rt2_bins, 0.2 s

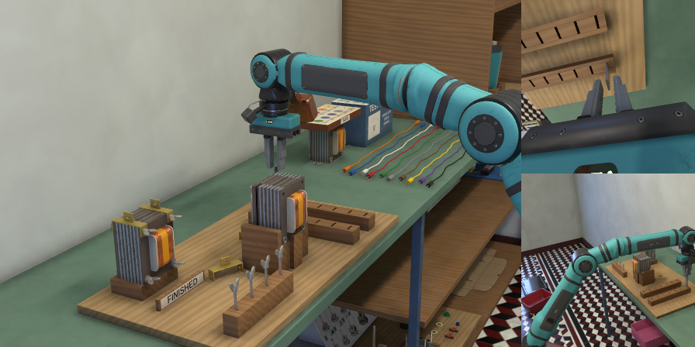R 968 -66 138, 1 0 -100, 99 15 1, 18. Base. Camera -61 1214 653, 61 -73 -31, -77 -64 -3

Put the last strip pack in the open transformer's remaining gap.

0 128 128 128 128 128 128 255 128 128 128
